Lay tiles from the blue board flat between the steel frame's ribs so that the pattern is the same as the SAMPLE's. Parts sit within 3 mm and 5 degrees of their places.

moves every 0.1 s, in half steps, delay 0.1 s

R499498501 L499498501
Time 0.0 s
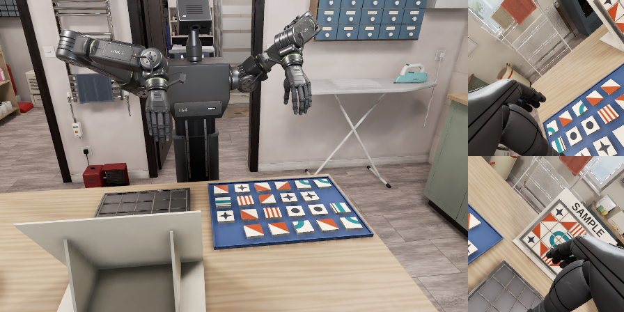C526 R455583471500600500520500402081t513490603i518589604m503590605r489590602l476588586e379533521 L548569489500600500480500598081t513510603i518411604m503410605r489410602l476412586e573521582

B501503500
B503511498
B505522496
L508502503 B508534494
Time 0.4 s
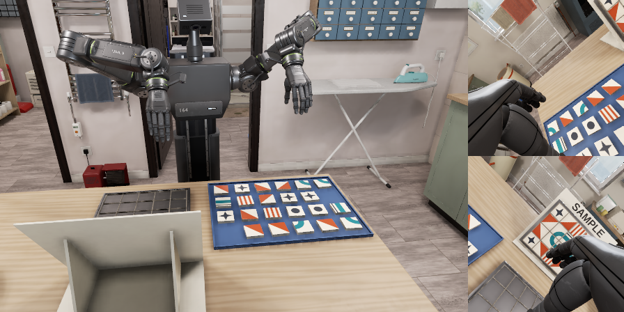C526 R457583470501600500519500402081t513490603i518589604m503590605r489590602l476588586e383533521 L550569488501600500481500598081t513510603i518411604m503410605r489410602l476412586e577521581

B510544493
R510498504 B513553492
B514559491
B515563490
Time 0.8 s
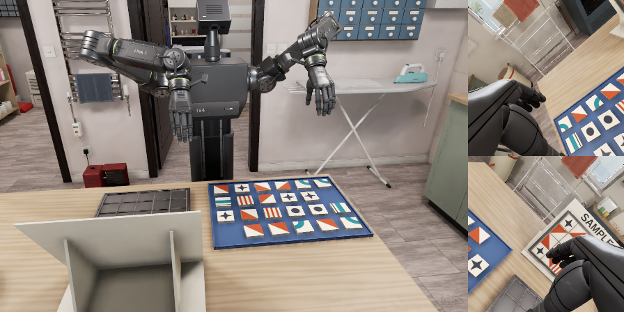C526 R477583470500600500517500401081t513490603i518589604m503590605r489590602l476588586e402533522 L571569485500600500483500599081t513510603i518411604m503410605r489410602l476412586e598521577

B516565490
B516566490
B515564490
B514559490
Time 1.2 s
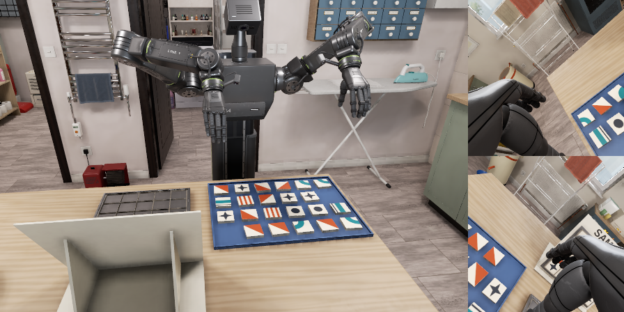C526 R498583468500600500514500401081t513490603i518589604m503590605r489590602l476588586e421533522 L592569481500600500486500599081t513510603i518411604m503410605r489410602l476412586e618521573

B513553492
B511545493
B508536494
B506525496
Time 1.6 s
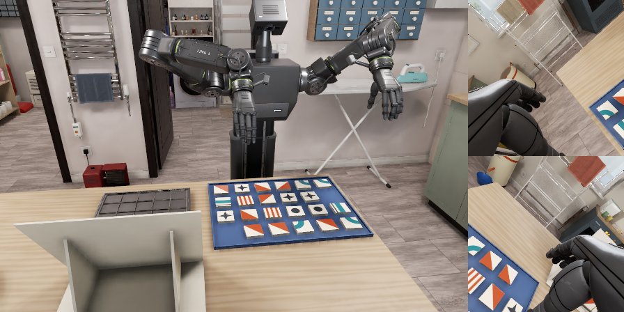C526 R518583467500600500512500401081t513490603i518589604m503590605r489590602l476588586e445533523 L612570477500600500488500599081t513510603i518411604m503410605r489410602l476412586e644521568

B503513498
hold
hold
hold
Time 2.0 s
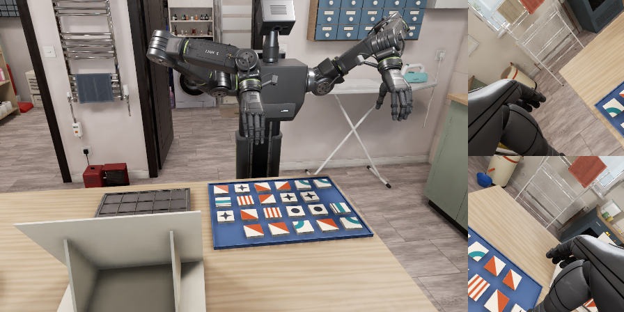C526 R520583466500600500511500401081t513490603i518589604m503590605r489590602l476588586e448533523 L615569476500600500489500599081t513510603i518411604m503410605r489410602l476412586e647521567

R501500501
hold
hold
hold
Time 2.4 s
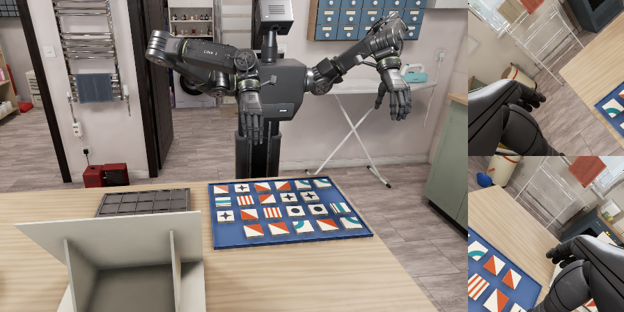C526 R520583466500600500511500401081t513490603i518589604m503590605r489590602l476588586e448533522 L615569476500600500489500599081t513510603i518411604m503410605r489410602l476412586e647521567

hold
hold
hold
hold
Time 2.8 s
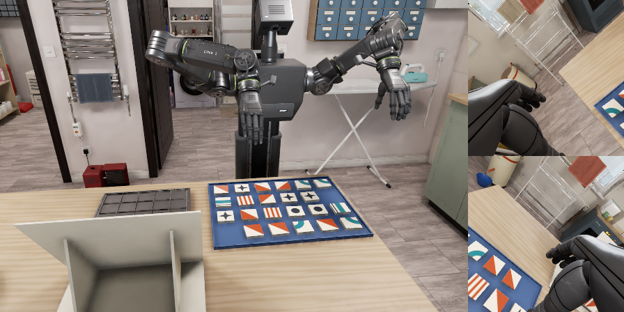C526 R520583466500600500511500401081t513490603i518589604m503590605r489590602l476588586e448533522 L615569476500600500489500599081t513510603i518411604m503410605r489410602l476412586e647521567

hold
Rr500498500
Ri501500500m501500500r500479500l501492504
Ri502500500r501453487l503466504
Rm502500500r502449465l506447487
Rr502465454l505455465
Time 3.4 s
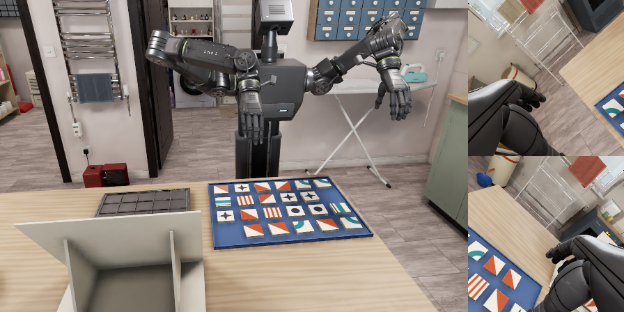C526 R520583466500600500511500401081t513490603i519589604m504590605r490568602l477578590e448533522 L614569476500600500489500599081t513510603i518411604m503410605r489410602l476412586e647521567

Rr501489467l503477462
Rr501498485l500496475
Rr500500496l500500493
R500504503t500503501i500494501m500497500r500499498l500500496 L500498506
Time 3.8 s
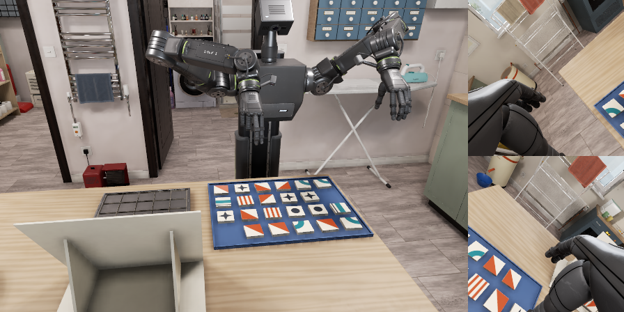C526 R520583466500600500511500401081t513489603i520589604m505590605r491534558l482532554e448533522 L614569476500600500489500599081t513510603i518411604m503410605r489410602l476412586e647521567

R504522507t500509501i500492501m500491500 L506498514
R510546516t500510501m500490500r500500499 L514498525
R518580524t500504500i500495500m500495500 L523500542
R526610531t500501500i500499500e521528467 L531500556
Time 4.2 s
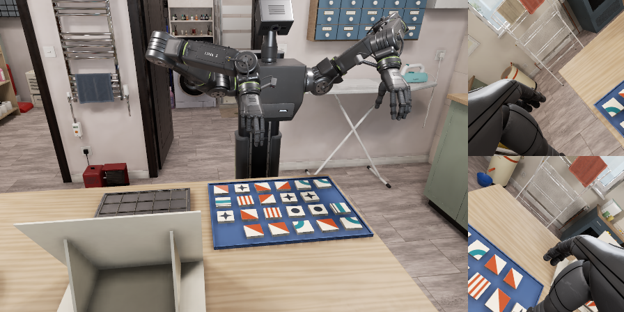C526 R521586467500600500511500401072t513497605i520581605m505582605r491533556l482532550e449533522 L615569478500600500489500599081t513510603i518411604m503410605r489410602l476412586e648522569

R530636535500502500500t500510501i500494501m500495500r500500499l501500499e532538456 L540498568
R534648539t500501500i501500500m500499500r500501500l501500500e541546448 L544498575
R536648541t500508501i500496500m500496500r500500499l500500499e548556443 L546498579
R534640542t500496499i500502499m500501500r500500501l500500501e549560445 L546500579
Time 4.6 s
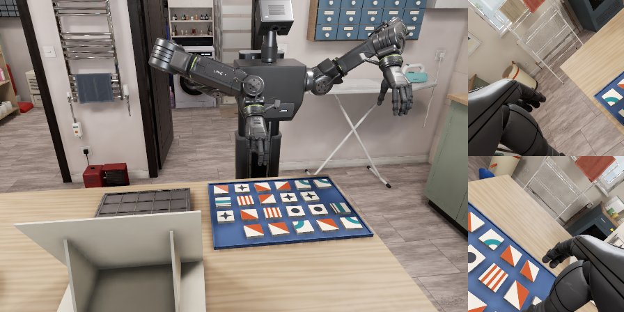C526 R526609472499600500510500401063t513502605i520578606m505578605r492534555l482533550e455541513 L622569489500600499488501599081t513510603i518411604m503410605r489410602l476412586e656529581

R531624539e549562450 L543500573
R528612537e548562457 L537500565e530556552
R521602530t500498500i500501500e542562463 L527498552e517538542
R516592521e535560470 L519498538e509522531
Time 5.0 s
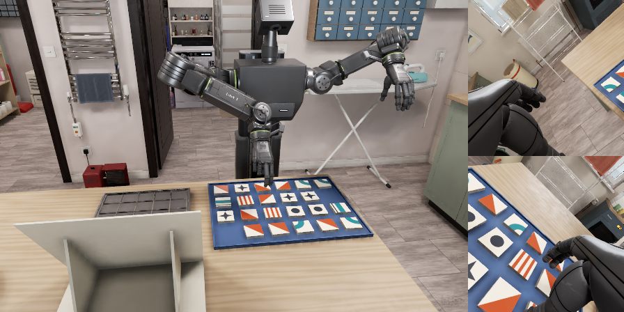C526 R531629478499600500510500401067t513500604i520579605m505579605r492534556l482532550e463551506 L629569500499600499489501599081t513510603i518411604m503410605r489410602l476412586e662539591

R507564513499502499500 L509498523e503508517
L503498511501498499500
hold
hold
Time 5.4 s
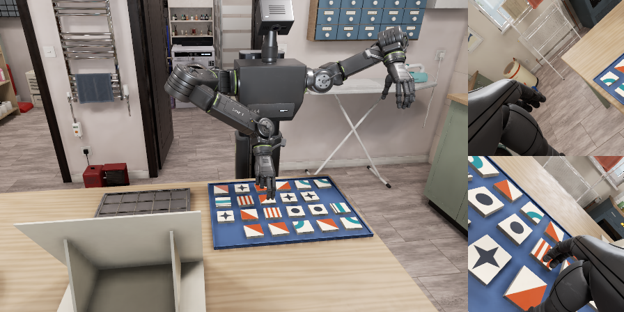C526 R533639480500600500510500400067t513499605i520579605m505579605r492534556l482532550e465556503 L631569504500600500488500599081t513510603i518411604m503410605r489410602l476412586e663541593

hold
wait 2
R496498501 L496498504
hold
hold
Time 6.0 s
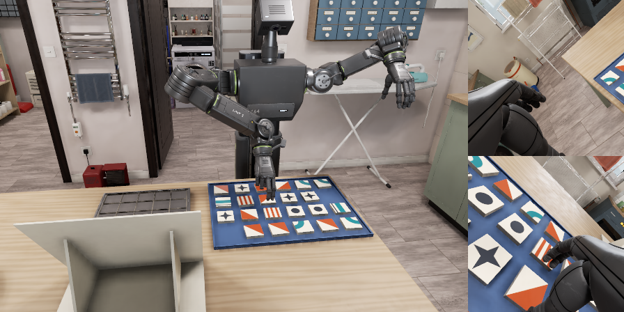C526 R533639480500600500510500400067t513499605i520579605m505579605r492534556l482532550e465556503 L631569504500600500488500599081t513510603i518411604m503410605r489410602l476412586e663540593

hold
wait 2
R499502501
R497506503
R497510503
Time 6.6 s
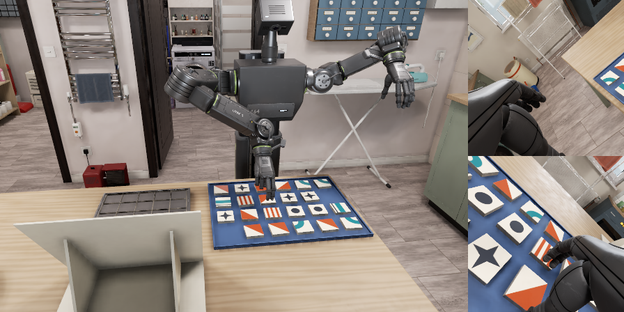C526 R533639480500600500510500400067t513499605i520579605m505579605r492534556l482532550e465556503 L631569504500600500488500599081t513510603i518411604m503410605r489410602l476412586e663540593

R497512503
R499512501
R499510501
R499510501
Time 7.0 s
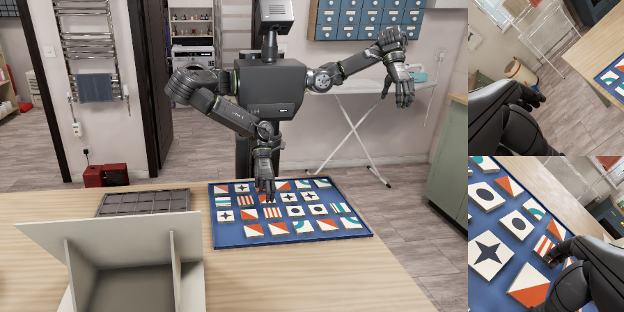C526 R533641480500600500510500400067t513499605i520579605m505579605r492534556l482532550e465558503 L631569504500600500488500599081t513510603i518411604m503410605r489410602l476412586e663540593

R499510501
R499510501
R497510503
R497508503
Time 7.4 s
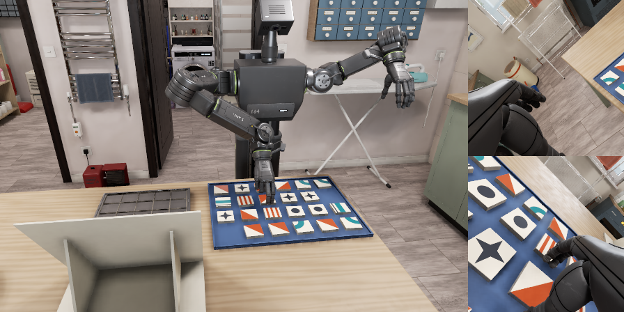C526 R533643480500600500510500400067t513499605i520579605m505579605r492534556l482532550e466559502 L631569504500600500488500599081t513510603i518411604m503410605r489410602l476412586e663540593

R497508503
R497508500
R499508501
R499508501
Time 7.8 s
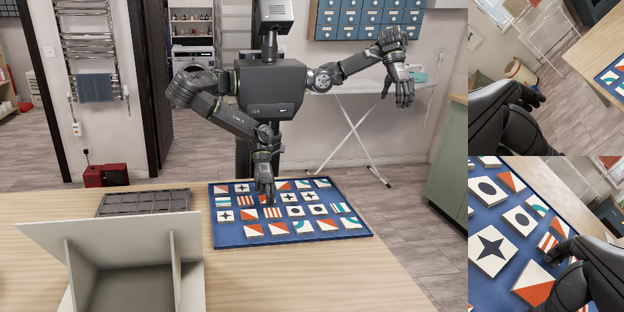C526 R533645480500600500510500400067t513499605i520579605m505579605r492534556l482532550e466560502 L631569504500600500488500599081t513510603i518411604m503410605r489410602l476412586e663540593

R499508501
R499508501
R499508501
R497508503
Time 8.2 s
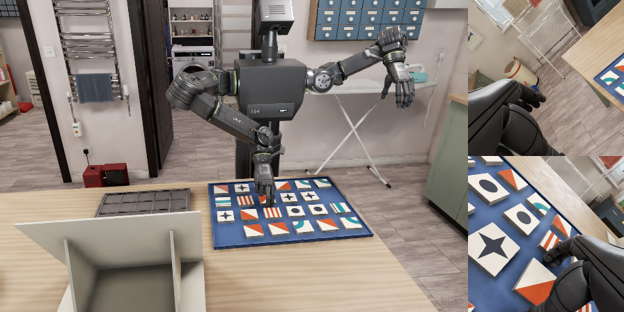C526 R533646480500600500510500400067t513499605i520579605m505579605r492534556l482532550e466561502 L631569504500600500488500599081t513510603i518411604m503410605r489410602l476412586e663540593

R497508503
R499498501
hold
hold
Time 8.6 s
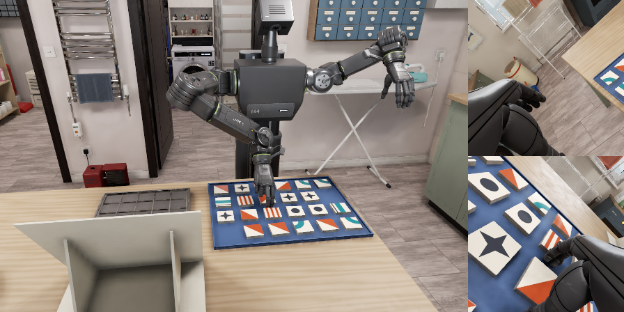C526 R533646480500600499510499400067t513499605i520579605m505579605r492534556l482532550e466562502 L631569504500600500488500599081t513510603i518411604m503410605r489410602l476412586e663540593

hold
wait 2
R496500501503498500500t500502500i500496500m500497500
Rt500508500i500491500m500491500
Rt500511500i500488500m500488500
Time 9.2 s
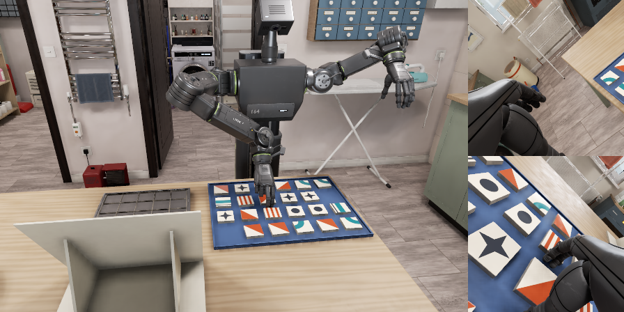C526 R533646480500600500510500400067t513500605i520579605m505579605r492534556l482532550e466562502 L631569504500600500488500599081t513510603i518411604m503410605r489410602l476412586e663540593

Rt500511500i500494500
R497502503t500503500i500495500m500495500
Rt500499500i500499500m500499500
Rt500504500i500496500m500498500r500500499l500500499
R497498503t500510499i500495500m500496499r500500497l501500498
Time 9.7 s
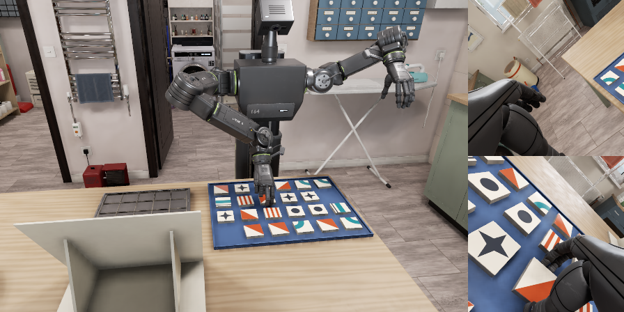C526 R533646480500600500511501401049t513508605i520569605m505569605r492534556l482533550e466562502 L631569504500600500488500599081t513510603i518411604m503410605r489410602l476412586e663540593

R497488503t500512499i500494500m500494499
R496472501l501500498
R482450493t501512499i499492499m500492499r500500498l501500498
R462438485r500500498
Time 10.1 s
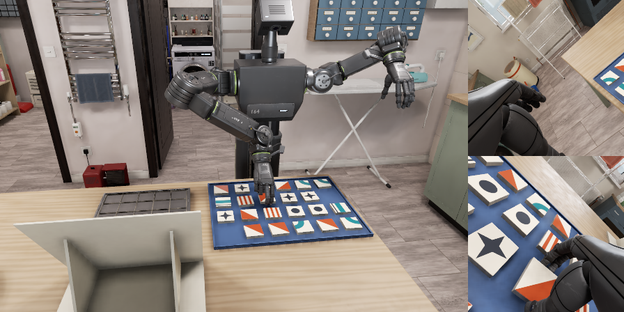C526 R532643480500600501510501401046t512510605i520568605m505568605r492534553l483533548e464560503 L631569504500600500488500599081t513510603i518411604m503410605r489410602l476412586e663540593

R431440473i499492499r500500498l500500498
R404454461e394494553
R381470452m500494499r500500498l500500498e376522566
R367482447500498500500e373540577
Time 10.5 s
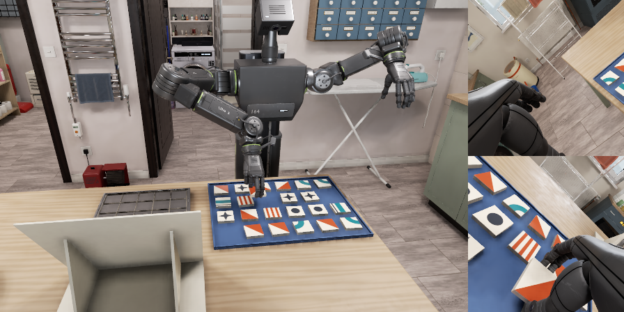C526 R519635474500600501511501401046t513509605i520567605m506567605r492533551l482533546e449557510 L631569504500600500488500599081t513510603i518411604m503410605r489410602l476412586e663540593

R358490444e380544584
R356494441r500501498l500501498e401532582
R356496441e420530578
R357498443e435528571
